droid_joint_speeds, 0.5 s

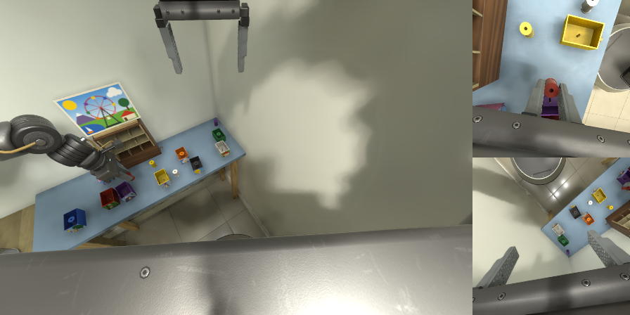R joints 157 -9 -131 89 -29 67 -158, 440 30 513, 0 0 -100, 0 100 0, 110. L joints 91 69 -113 112 -58 -4 -110, 435 417 98, 10 -18 -98, -87 -49 0, 21. Torso joints 733. Base. Camera 120 -3 668, 55 -3 -84, -6 -100 0

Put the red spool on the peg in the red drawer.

[0.00, 0.00, 0.00, 0.00, 0.00, 0.00, 0.00, 0.00, -0.06, 0.45, -0.01, -0.09, 0.01, 0.09, -0.53, 0.82, 0.000, 0.000, 0.000, 0.000]
